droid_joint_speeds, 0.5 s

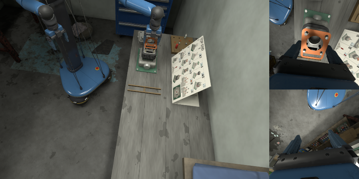R joints 3 -40 143 0 -98 -3, 218 -222 192, 10 0 -99, 0 100 0, 94. L joints -2 41 56 0 -97 -56, 665 198 205, 0 -1 -100, 84 54 0, 86. Torso joints 835. Base. Camera 1074 -620 1046, -26 44 -86, 78 62 8

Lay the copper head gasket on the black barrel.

[-0.01, 0.00, 0.00, 0.00, 0.00, 0.01, 0.00, 0.00, 0.01, -0.18, 0.00, 0.17, 0.00, 0.12, 0.000, 0.000, 0.000, 0.000]
